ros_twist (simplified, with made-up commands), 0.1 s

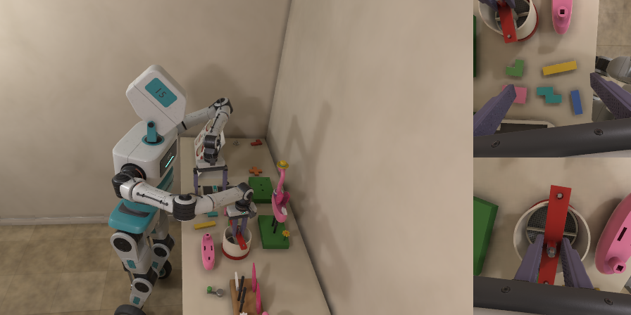R 533 -107 113, 0 0 -100, -85 -52 0, 29. L 353 16 220, 11 -18 -98, -86 -50 0, 128. Base. Camera 650 -1255 1343, -12 81 -57, 97 22 11

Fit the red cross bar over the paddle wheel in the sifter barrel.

right_twist: {linear: {x: 0.000, y: 0.000, z: 0.000}, angular: {x: 0.02, y: 0.02, z: 0.00}}
right_gripper: {position: 0.048}
left_twist: {linear: {x: 0.000, y: 0.000, z: 0.000}, angular: {x: 0.00, y: 0.00, z: 0.00}}
left_gripper: {position: 0.128}
cmd_vel: {linear: {x: 0.000, y: 0.000}, angular: {z: 0.00}}
